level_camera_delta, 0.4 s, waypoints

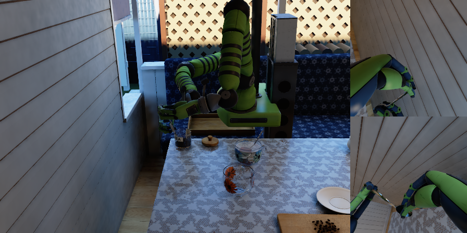R -46 554 1252, 3 15 -99, -97 26 1, 4, tips 15 26 147, 23 46 143, 5 44 144. L -69 455 1231, -73 15 66, 61 -28 74, 0, tips 15 -36 146, 23 -48 144, 6 -49 143. Camera 724, -2 37 93, 100 5 0

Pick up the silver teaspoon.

R500499502500500500504t500497500i500503500m500503500 L500500500500500500500t502482498i497512495m500504498
